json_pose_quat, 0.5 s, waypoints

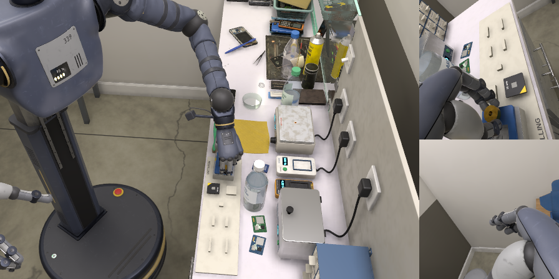R 460 -371 500, 76 36 -54, 45 -89 3, 96, tips 15 -12 123, 21 106 124, 4 106 125, -13 107 122, -28 104 102. L 470 216 59, 0 1 -100, -73 68 1, 16, tips 15 -31 124, 24 -61 125, 6 -63 125, -10 -41 57, -22 -41 52. Base. Camera 896 -499 1097, -38 56 -74, 83 56 1
{"right": {"position": [0.460, -0.371, 0.500], "rotation": [0.097, -0.851, -0.210, -0.471], "gripper": 0.096, "thumb": [0.015, -0.012, 0.123], "index": [0.021, 0.106, 0.124], "middle": [0.004, 0.106, 0.125], "ring": [-0.013, 0.107, 0.122], "little": [-0.028, 0.104, 0.102]}, "left": {"position": [0.470, 0.216, 0.059], "rotation": [0.001, 0.399, -0.917, -0.003], "gripper": 0.016, "thumb": [0.015, -0.031, 0.124], "index": [0.024, -0.061, 0.125], "middle": [0.006, -0.063, 0.125], "ring": [-0.010, -0.041, 0.057], "little": [-0.022, -0.041, 0.052]}, "base": [0.000, 0.000, 0.000]}

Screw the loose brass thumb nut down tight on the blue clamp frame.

{"right": {"position": [0.460, -0.372, 0.500]}, "left": {"position": [0.472, 0.217, 0.059], "rotation": [0.002, 0.011, -1.000, -0.003], "gripper": 0.001, "thumb": [0.016, -0.043, 0.120], "index": [0.022, -0.055, 0.123], "middle": [0.006, -0.055, 0.123], "ring": [-0.010, -0.044, 0.055], "little": [-0.022, -0.041, 0.051]}}
